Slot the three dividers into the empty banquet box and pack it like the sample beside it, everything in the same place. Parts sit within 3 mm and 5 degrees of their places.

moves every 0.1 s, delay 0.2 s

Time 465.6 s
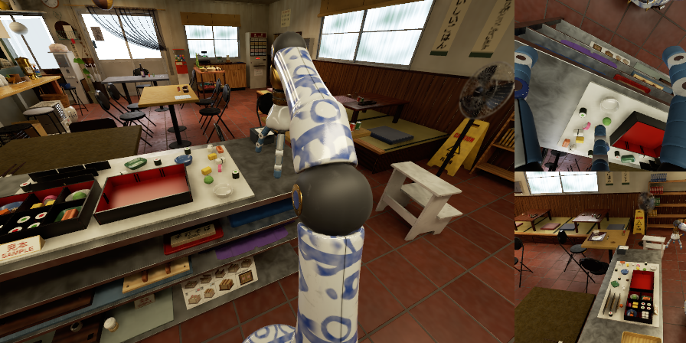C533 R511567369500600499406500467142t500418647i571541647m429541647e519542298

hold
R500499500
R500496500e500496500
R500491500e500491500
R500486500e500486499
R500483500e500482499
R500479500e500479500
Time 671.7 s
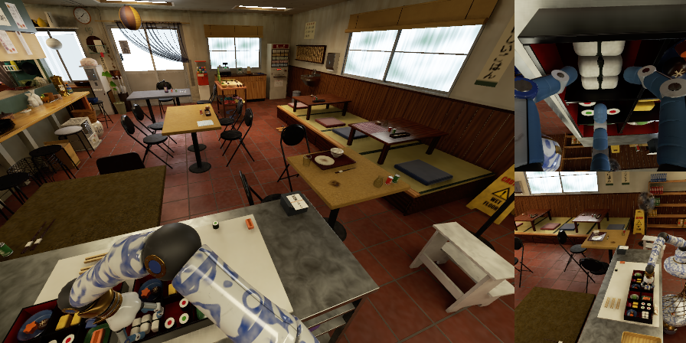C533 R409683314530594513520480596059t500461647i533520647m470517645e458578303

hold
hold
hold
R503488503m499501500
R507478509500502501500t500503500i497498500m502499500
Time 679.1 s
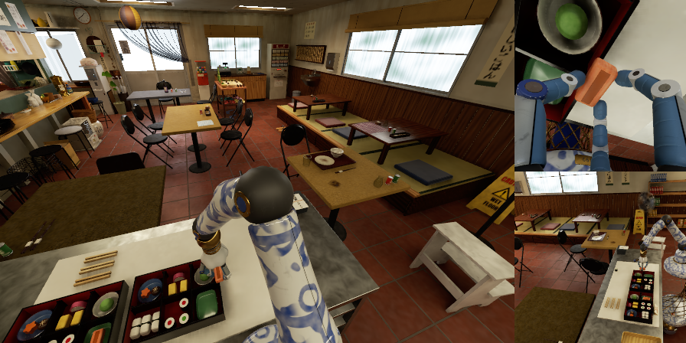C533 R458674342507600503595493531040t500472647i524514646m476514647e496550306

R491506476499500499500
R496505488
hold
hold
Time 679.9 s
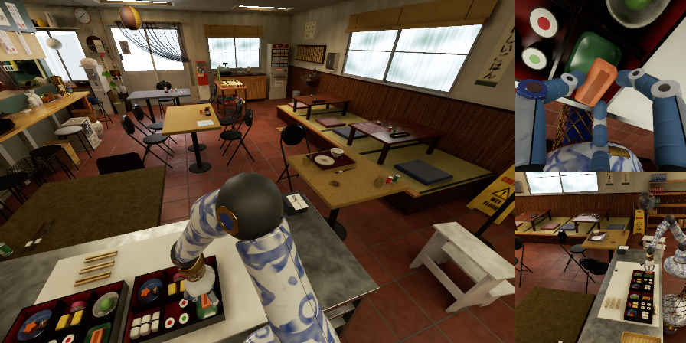C533 R453676328508600503595491531040t500472647i524514646m476514647e492549302

R500518501e492510511
R499514500e493507507
R499509500500500501500e495505505
R500504500e498502502
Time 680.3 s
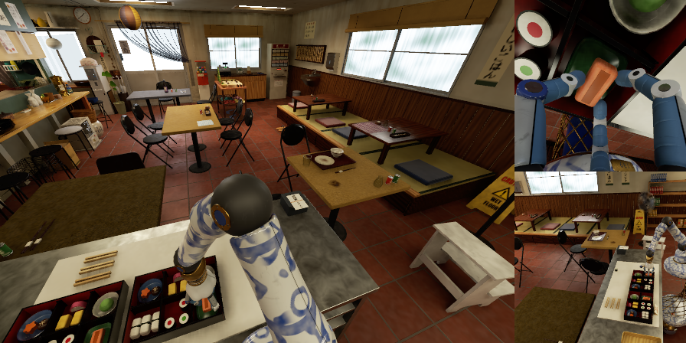C533 R453684328507600502595492530040t500472647i524514646m476514647e488554307

R500501500t500504499i499498500m500498500
Rt500501500i500499500m500499500
Rt500499500i501500500m499500500
Rt500499500i501500500m499501500
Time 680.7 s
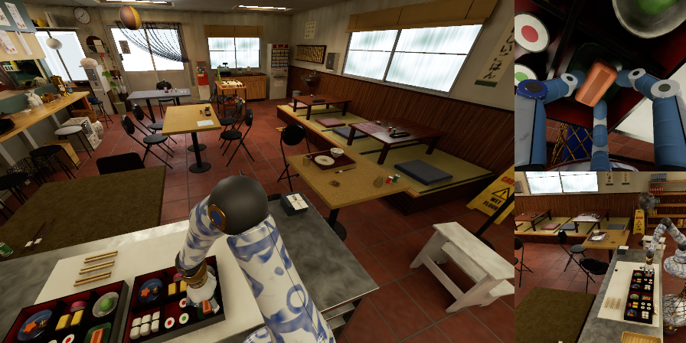C533 R453686328507600502595493530040t500472647i524514647m476514647e487554308

Rt500498500i502501500m498501500
Rt500498500i503501500m497502500
Rt500497500i503501500
hold
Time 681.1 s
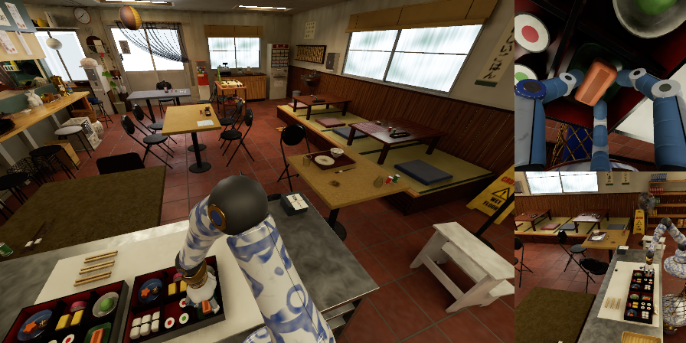C533 R453686328507600502595493530044t500469647i526515647m475515647e487554308

Rt500499499
hold
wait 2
R500495500501497500500
R499491500502492501500t500502500i497499500m503498500
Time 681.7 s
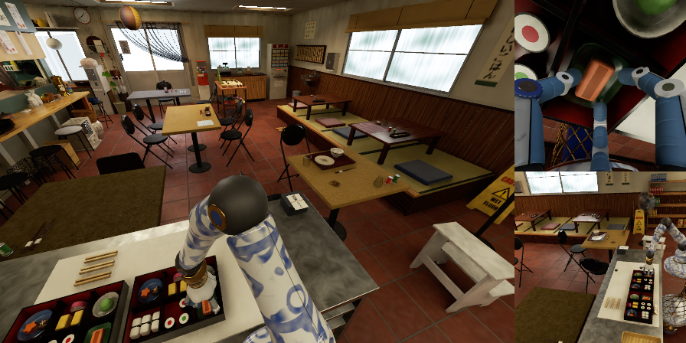C533 R453686328507600502595493530048t500467646i528516647m473516647e487554308

R499493500505487502500t500508500i492496500m507496500
R498497501506483502500t500512500i490495500m509495500
R497499501507481502500t500502500i496498499m504498499
R497500501508481501500t500503499i495497498m506497498
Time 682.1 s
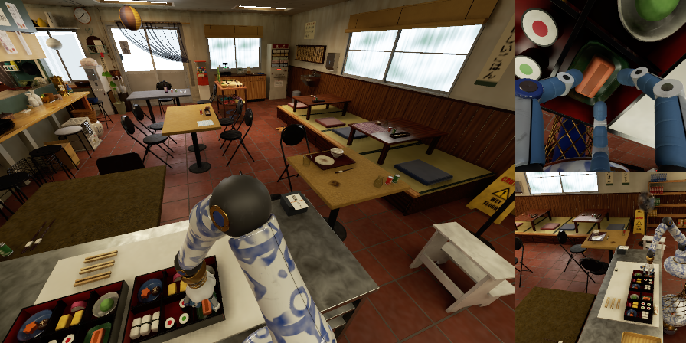C533 R452684328505600506591493540043t500470646i526515647m475515647e488552305

R497500500508481501500t500503500i498499500m502498500
R497500500507482500500t500505499i496498499m504498499
R499500500506486500500i497498499
R499501501505490500500t500499500i501500500m499500500
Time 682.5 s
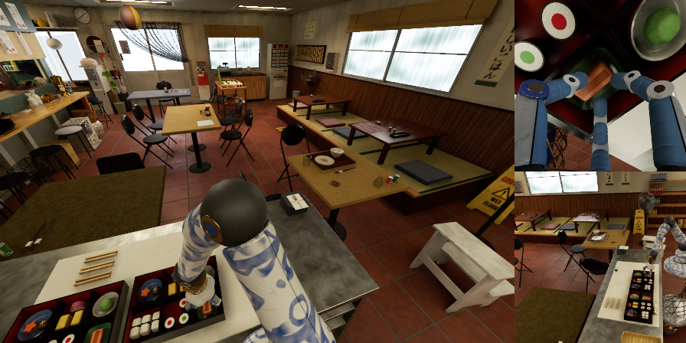C533 R451684329499598518577489563028t500476646i519511646m482511646e486551300

R499504500503494500500t500502500i498499500m502498500
R499506500t500500501i501501501m499500501
Rt500501500i498499500m502499500
Rt500502499i498499499m502499499
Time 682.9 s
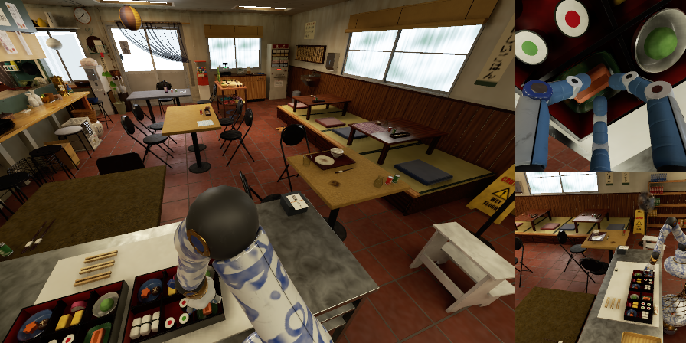C533 R450685330496597524565484574025t500479646i517510646m483510646e483550296

hold
Ri498499499m502498499
hold
R502500500500502500500
R503500500500504500500
R503500500500504500500
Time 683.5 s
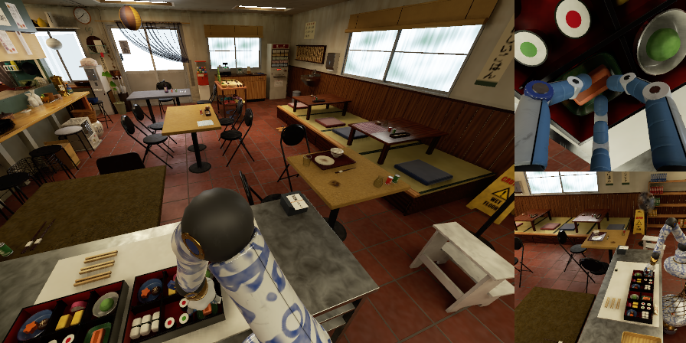C533 R450686330496597524565484574022t500480646i515509645m484510646e482551295

hold
R501494500t500501500i501501501m500499500
R502488501t500499500i503502501m498500500
R507482502t500497501i504502502m496502501
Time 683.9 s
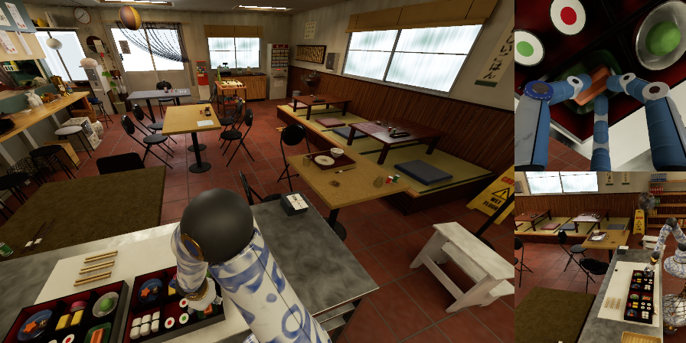C533 R451685330497597524569484571021t500480646i514508645m485510645e483550295

R512478504i504502501
R514477505
R513481505
R508489503
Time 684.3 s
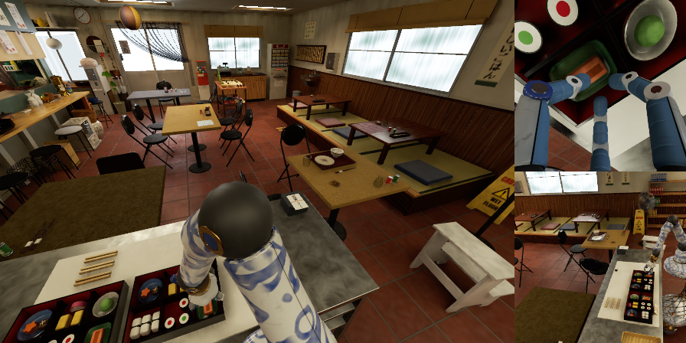C533 R454677331497597524568484571027t500478646i518511646m482511646e493545293

hold
hold
hold
R497500513501496497500t500494500i505503500m494503500
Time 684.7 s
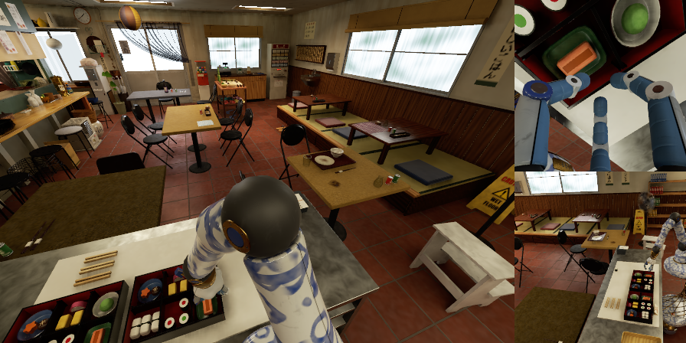C533 R457673332497597524568484571028t500478646i519511646m481511646e496544292

R494500529502491493500t500491500i508505500m492504500
R492501544503486489500e490514527
R490501554504483487500e488519532
R489500560503482485500i502501500
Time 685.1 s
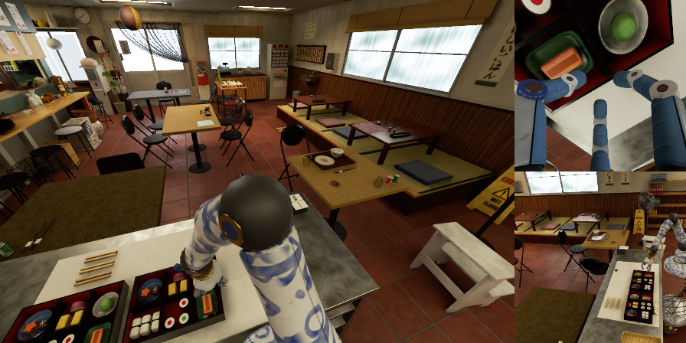C533 R455673343503596526557477579043t500470647i525515646m475514646e493547299

R489500561503482485500
R489500561502482485500
R488501561502481484500
R488501562502481484500
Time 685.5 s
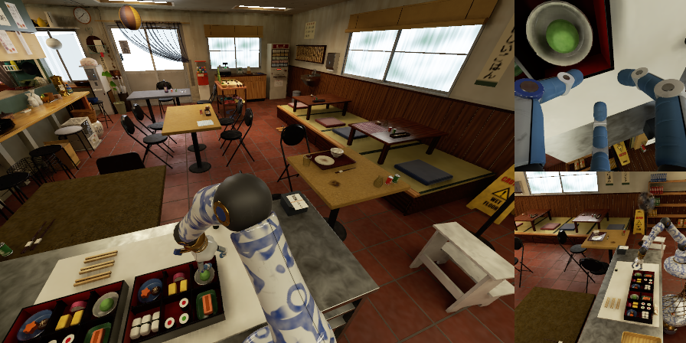C533 R451674365515594531532466588046t500469646i527516646m474515646e489555310

R488501562501482484500
R488500561500482483500
R488501561500482483500
R488502559500483483500
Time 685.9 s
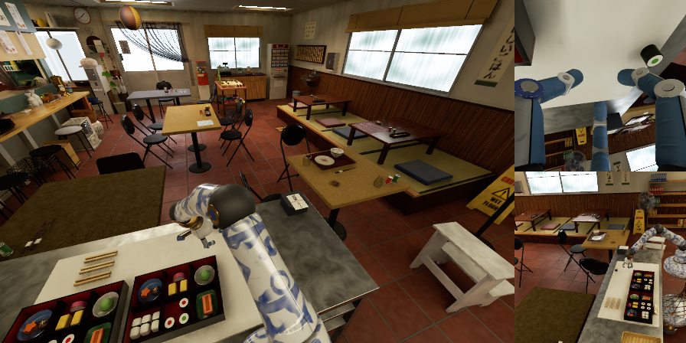C533 R446674395529588536495463593046t500469646i527516646m473515646e480575326

R489503554499485485500
R491510540499489489500
R495516524500493493500
R497512511502496496500
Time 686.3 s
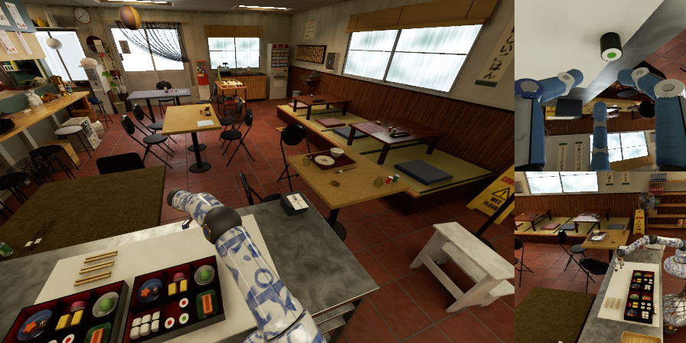C533 R443676416539583540469471591046t500469646i527516646m473515646e472602334

hold
hold
R499500500
R499501500
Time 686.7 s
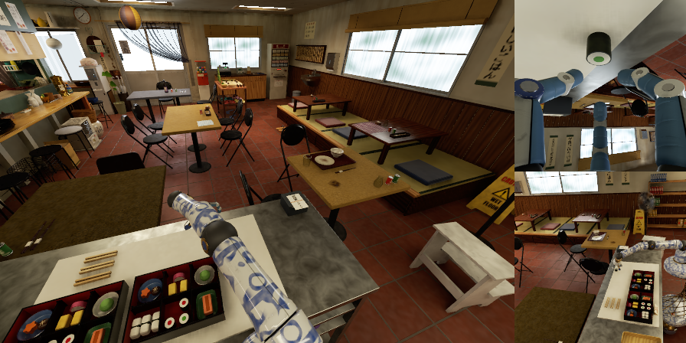C533 R442679419541581543465471589046t500469646i527516646m473515646e470609334

R501509501500495500500
R502517502500491500500
R503517501500492501500
R501514500499496501500
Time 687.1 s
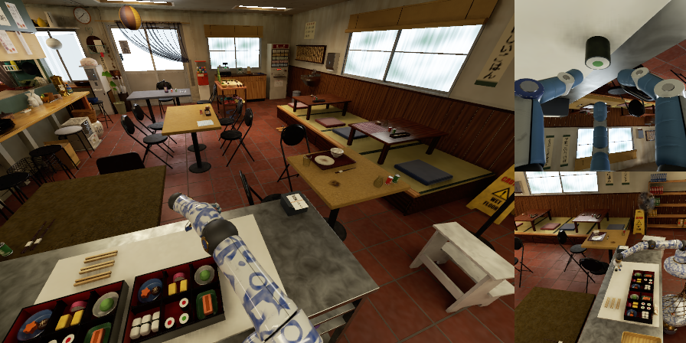C533 R442683420538581545459470586046t500469646i527516646m473515646e471607334

R500508499
R500503500500499500500
hold
Rt500502500i498499500m501499500
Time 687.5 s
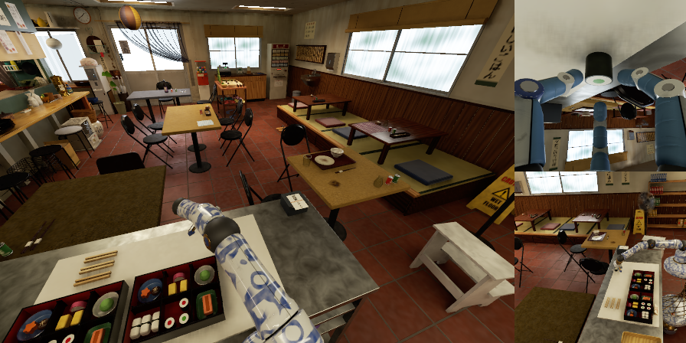C533 R443687420536581546456471585046t500469646i527516646m473515646e472607335

Rt500505500i496498500m504498500
hold
Rt500505500i496497500m504498500
Rt500505500i496497500m504498500
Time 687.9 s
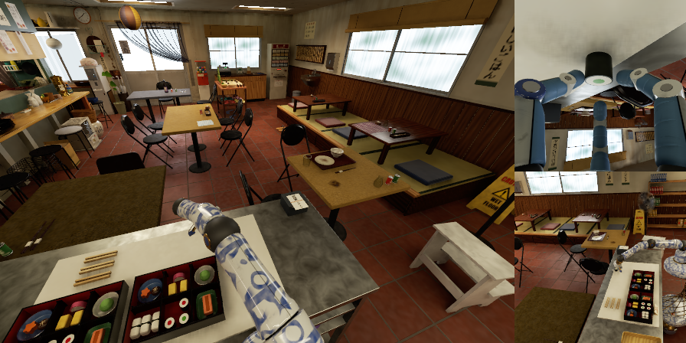C533 R443687420536581547456471585041t500472646i525515646m475514646e472606335

Ri496497500
Rt500502499i497498498m502499499
Ri496497498m502499499
Rt500505499i495496498m504498499
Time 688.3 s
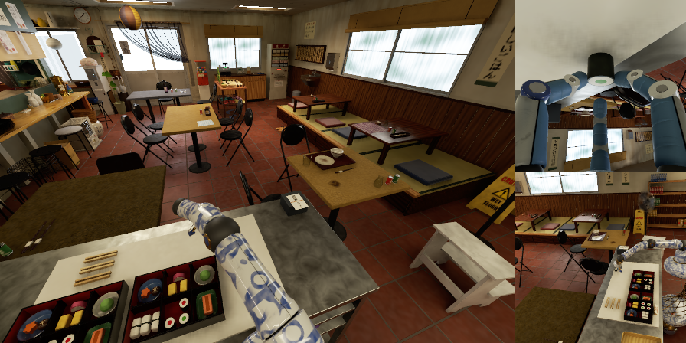C533 R443687420536581547456471585034t500475647i522514647m480512646e472606335

Rt500505499
hold
hold
R500490500
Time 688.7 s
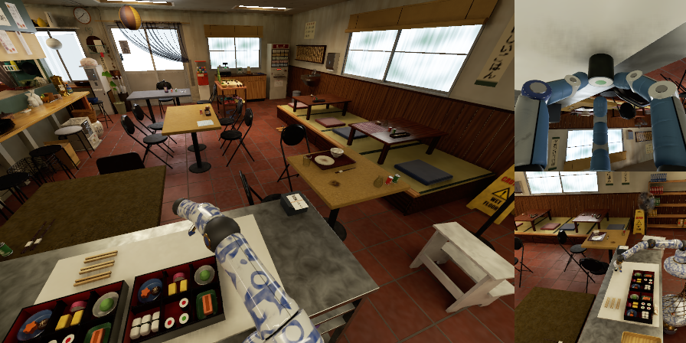C533 R443687420536581547456471585030t500476647i521513646m483510645e472606335

R499480498e506486500
R498469489497495500500
R496465478494489501500
R492471462491481501500
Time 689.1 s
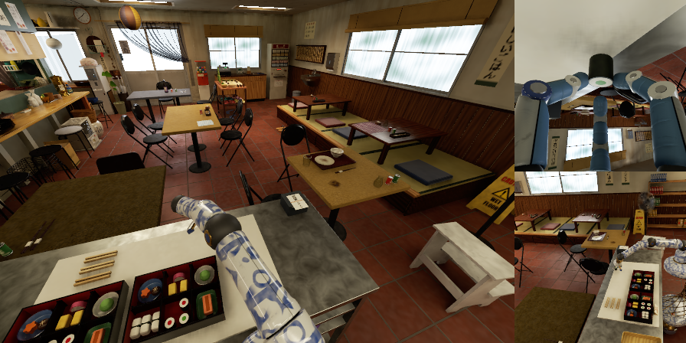C533 R442680418534582546454472584029t500477647i520513646m483510645e474599334

R489483450489474501500
R488492444489470502500
R488497442490469503500i498495499
R488498441491468503500
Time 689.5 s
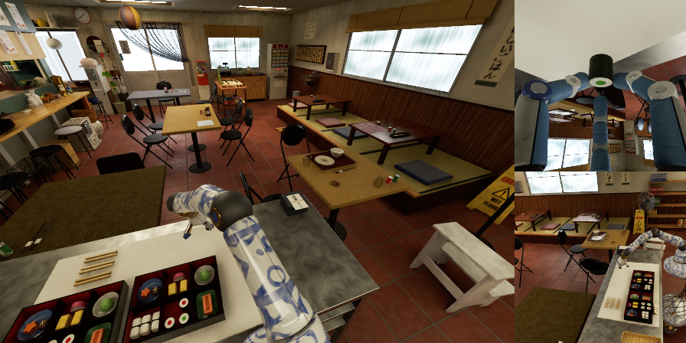C533 R437671399516588544427481566028t500477647i520513646m483510645e483575328

R488499442493467503500
R487499442496467504500e522474486
R487499442497467504500
R487499442499468504500
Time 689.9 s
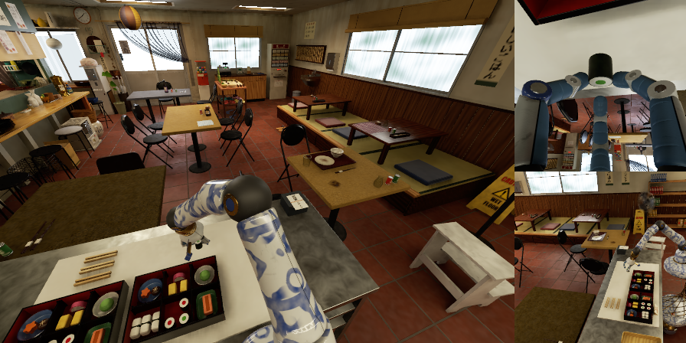C533 R432671378495592539407481532029t500477647i521512647m483510645e490564322

R487499443501468505500
R488500446503470506500
R489500451504473506500e496485473
R491501456505476504500e498490481
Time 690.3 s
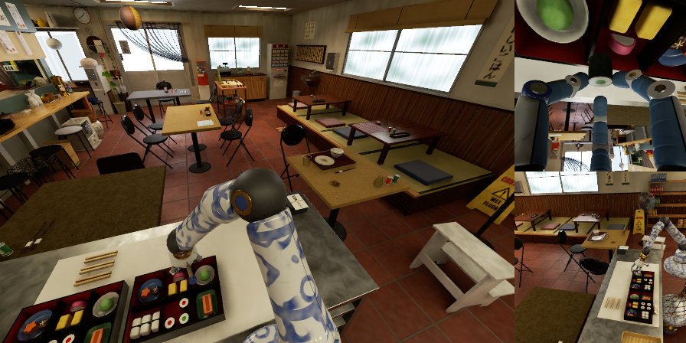C533 R426670353472590533404475486029t500477647i521512647m483510645e496555314

R494502461505480503500i496497499e508498501
R494502465505482504500e515503515
R493502470505483505500
R493505474505486504500
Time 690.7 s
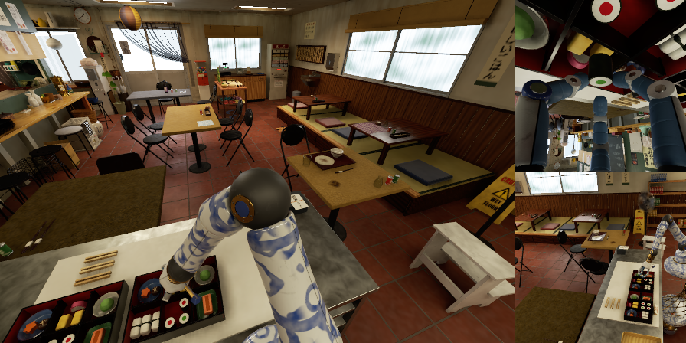C533 R421670333455585528418472451029t500477647i521512647m483510645e498551309

R495507481503490503500
R497505491501494502500
hold
hold
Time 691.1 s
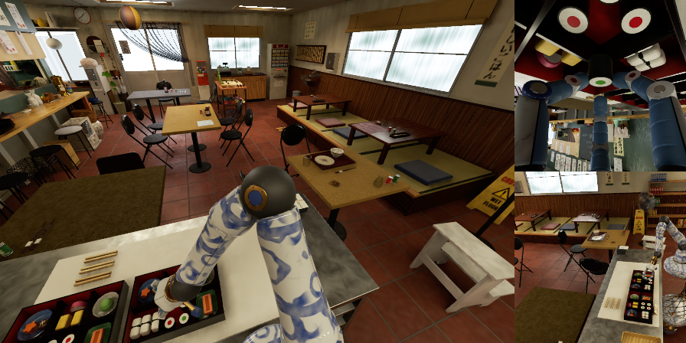C533 R419672325447581524428471438028t500477647i521512647m483510645e500555317

R501509501500501501500
R502518501499502502500
R502522501498502502500
R501520500499502502500
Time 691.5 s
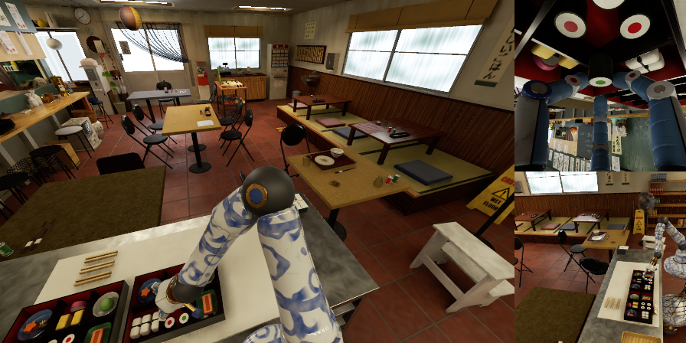C533 R419676325446580524427469438028t500477647i520512647m483510645e500559322

R501515500499502502500
R501510500
R501505500
Rt500503499i498497499
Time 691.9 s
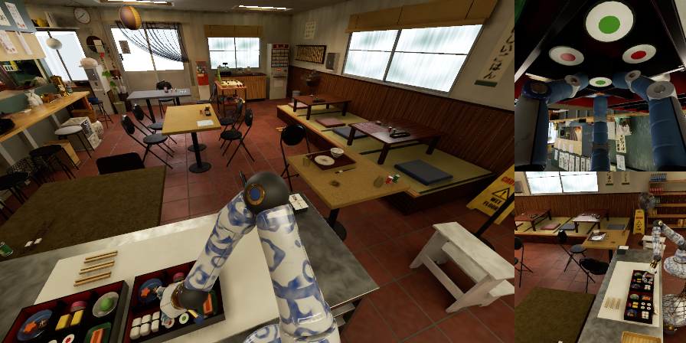C533 R420683325444580524427466441028t500477647i520512647m483510645e500568330

Rt500501500i499499500
Rt500499500i501500500
Rt500498500i501501500m499501500
Rt500498500i502501500m498501500
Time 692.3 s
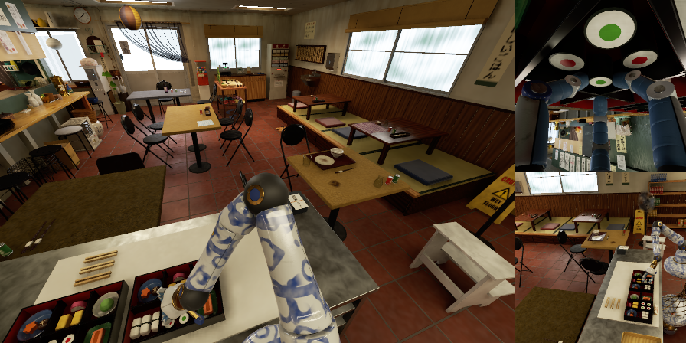C533 R420683325444579524427467441029t500476647i521513647m483510645e500568330

Rt500498500i502501500m497502500
Rt500496500i504502500m496502500
Ri503501500m495503501
Rm495502501
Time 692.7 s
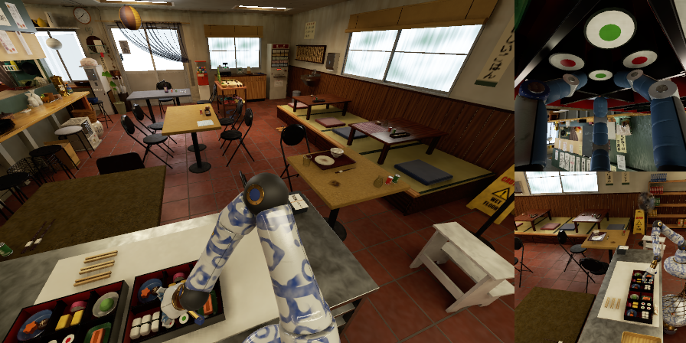C533 R420683325444580524427467441035t500473647i523514647m481511645e500568330

Ri500500499m496502501
hold
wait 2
Re502503503
R500500500e509512512
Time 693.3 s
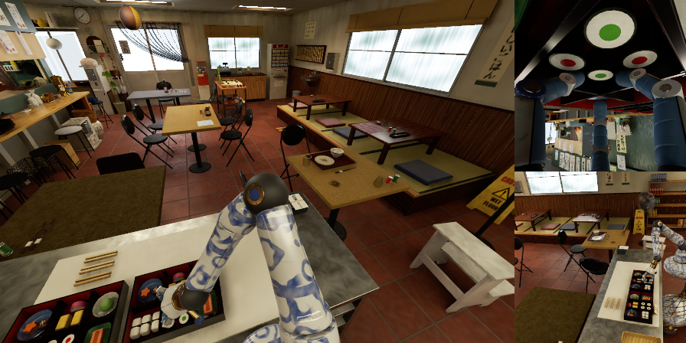C533 R420683325444580524427467441041t500471647i525515646m476514646e500568330

Re516521520
Re520527524
Re520528522
R503490497498500495500e510499501
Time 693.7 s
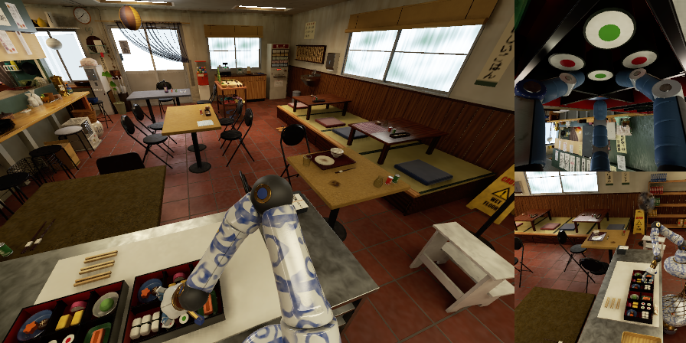C533 R420683325445580524427467441042t500471647i525515646m476514646e505575337

R507477494496500489500e498461472
R508467490494500485500e494444455
R507463490493501485500m499500500e501457463
R506463490493501485500i501500500m499501500e508478480
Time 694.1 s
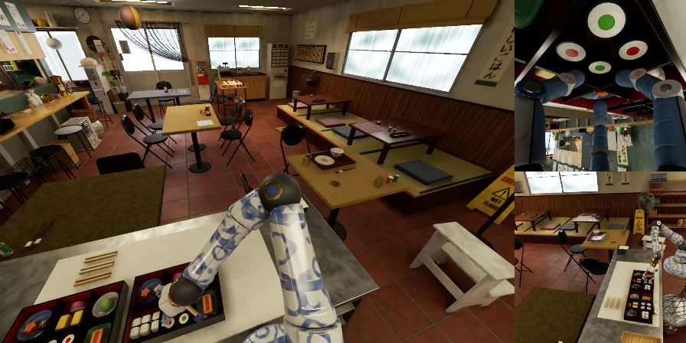C533 R423675323456588520422474442042t500471647i525515646m476514646e507565330

R509460489492500481500t500494499i506503500m494503500e509493494
R511453486490500477500t500489499i510506500m490506500e504500501
R511454485489500478500t500488500i511506500m489507500
R509462487491500481500
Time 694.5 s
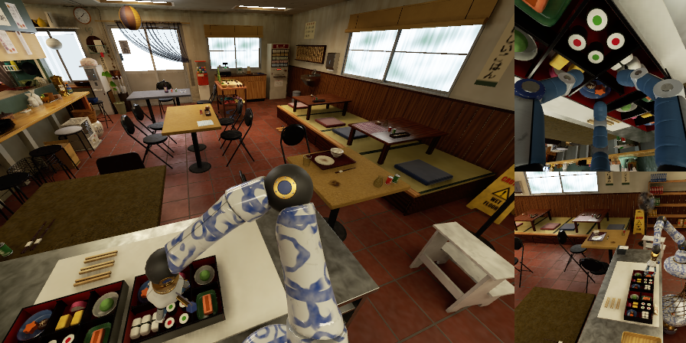C533 R427658318481598509417490445052t500465646i529517646m471517646e510559325

R506476491494500488500t500496500
R503490496497500494500i502501500
R501498500t500499500
hold
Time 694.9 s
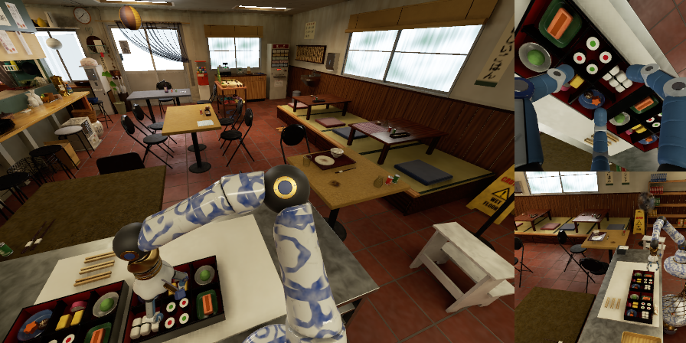C533 R431647314500600500416500445069t500457646i537521646m464522646e508560325

hold
hold
hold
hold
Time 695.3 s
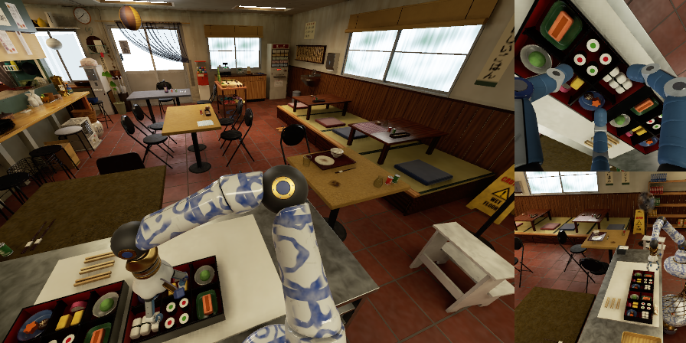C533 R431647314500600500416500446070t500457647i537521646m463522646e507560325

hold
hold
hold
hold
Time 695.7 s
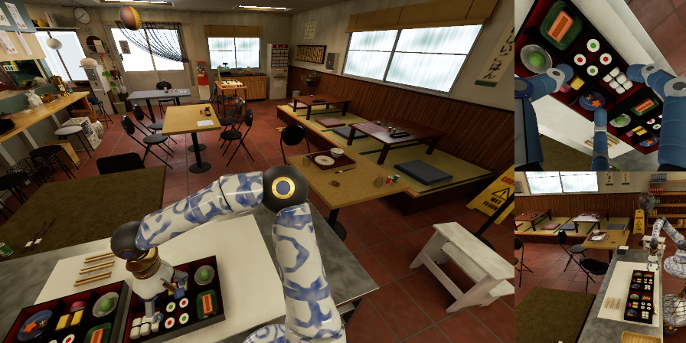C533 R431647314500600500416500446070t500457647i537521646m463522646e507560325

hold
hold
hold
hold
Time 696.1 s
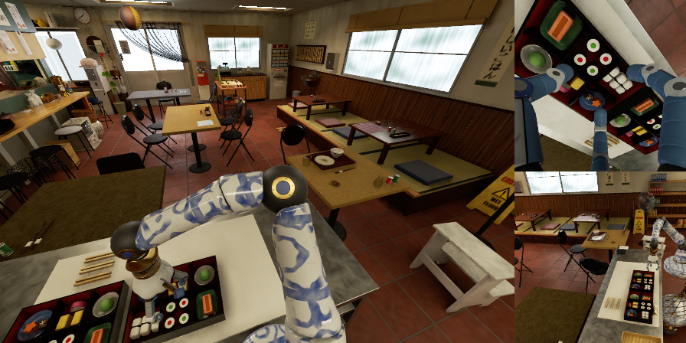C533 R431647314500600500416500446070t500457647i537521646m463522646e507560325

done
